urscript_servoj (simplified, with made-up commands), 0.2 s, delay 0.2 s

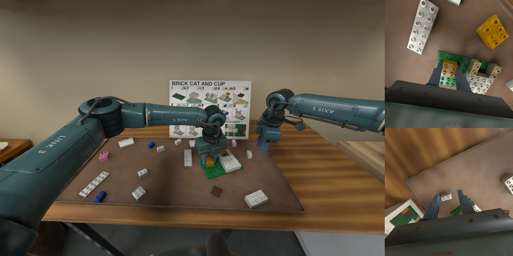R joints 103 35 -108 81 -78 82 -43, 540 -202 74, 0 -1 -100, -100 6 0, 42. L joints 92 12 -99 82 -87 82 98, 479 2 30, 1 0 -100, 46 -89 0, 30. Torso joints 411. Base. Camera 116 14 441, 81 13 -57, 16 -99 0
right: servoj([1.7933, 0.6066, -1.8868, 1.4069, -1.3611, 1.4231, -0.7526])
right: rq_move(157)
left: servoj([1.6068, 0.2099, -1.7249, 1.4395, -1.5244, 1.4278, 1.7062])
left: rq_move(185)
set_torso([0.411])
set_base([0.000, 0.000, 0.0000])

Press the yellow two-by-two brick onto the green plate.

left: servoj([1.6054, 0.2099, -1.7261, 1.4399, -1.5258, 1.4261, 1.7068])
left: rq_move(150)
